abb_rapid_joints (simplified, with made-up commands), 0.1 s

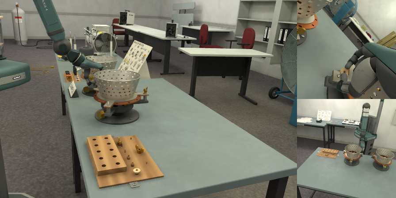R joints -50 23 137 -30 -3, 353 376 113, 16 14 -98, 59 78 21, 7, tips 18 30 108, 18 60 109, 6 44 64. Torso joints 640. Base. Camera 1071 -599 459, -40 86 -32, 90 44 5
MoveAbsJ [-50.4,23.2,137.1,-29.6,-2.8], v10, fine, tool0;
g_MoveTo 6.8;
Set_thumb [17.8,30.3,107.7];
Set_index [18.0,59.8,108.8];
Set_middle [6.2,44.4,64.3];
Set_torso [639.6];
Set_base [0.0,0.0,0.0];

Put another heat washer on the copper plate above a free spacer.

MoveAbsJ [-50.3,23.9,137.1,-30.2,-2.9], v30, fine, tool0;
g_MoveTo 0.0;
Set_thumb [17.2,33.0,105.8];
Set_index [19.1,54.3,106.1];
Set_middle [6.2,44.4,64.2];
